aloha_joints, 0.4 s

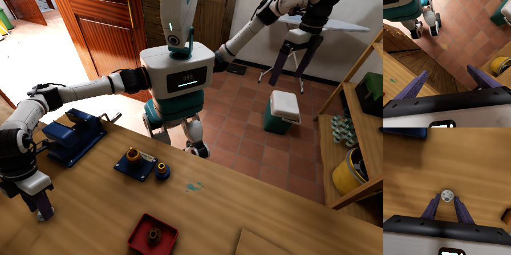R joints 140 82 -124 82 -98 96 -132, 425 -631 30, 16 -22 -96, 79 61 0, 46. L joints 157 26 -137 66 -36 109 -156, 435 262 266, 0 0 -100, 0 100 0, 128. Torso joints 212. Base. Camera 784 -338 606, -59 35 -73, 47 88 4
[2.737, 0.452, -2.392, 1.153, -0.635, 1.898, -2.724, 1.00, 2.440, 1.437, -2.161, 1.429, -1.719, 1.677, -2.304, 0.36, 0.212, 0.000, 0.000, 0.000]

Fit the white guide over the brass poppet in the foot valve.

[2.737, 0.452, -2.392, 1.153, -0.636, 1.898, -2.724, 1.00, 2.433, 1.442, -2.162, 1.432, -1.721, 1.668, -2.303, 0.11, 0.212, 0.000, 0.000, 0.000]
